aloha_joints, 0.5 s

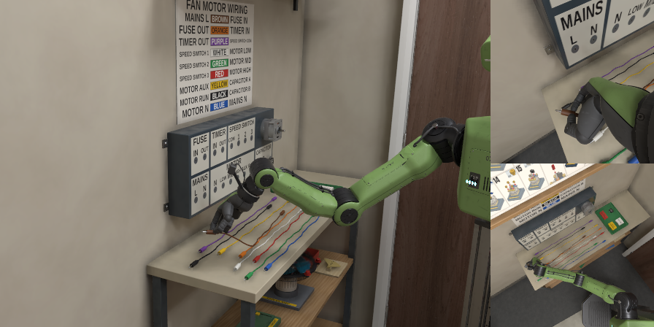R joints 45 23 76 -92 105, 687 -403 99, 63 23 -74, -13 -91 -40, 1, tips 18 34 107, 19 55 108, 6 44 65, -10 42 57. Torso joints 664. Base. Camera 1259 764 647, -48 -84 -25, -87 49 2
[0.778, 0.395, 1.325, -1.602, 1.835, 0.01, 0.018, 0.034, 0.107, 0.019, 0.055, 0.108, 0.006, 0.044, 0.065, -0.010, 0.042, 0.057, 0.664, 0.000, 0.000, 0.000]

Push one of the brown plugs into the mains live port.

[0.838, 0.446, 1.350, -1.852, 2.298, 0.00, 0.018, 0.038, 0.104, 0.019, 0.052, 0.106, 0.006, 0.044, 0.064, -0.010, 0.042, 0.057, 0.664, 0.000, 0.000, 0.000]
